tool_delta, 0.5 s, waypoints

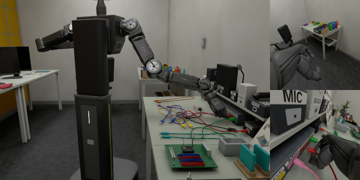R 470 385 999, 41 91 3, 8 0 -100, 3, tips 16 27 90, 15 47 91, 6 38 52, -9 37 46, -19 36 42. L -373 142 1822, 48 87 -13, -25 0 -97, 20, tips 14 -17 91, 14 -62 91, 5 -36 62, -8 -34 55, -18 -33 50. Base. Camera 404, 0 22 97, 100 1 0

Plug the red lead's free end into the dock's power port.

R503500502501499499497t501513493i503487491m500500500r500500500l500500500 L500500500
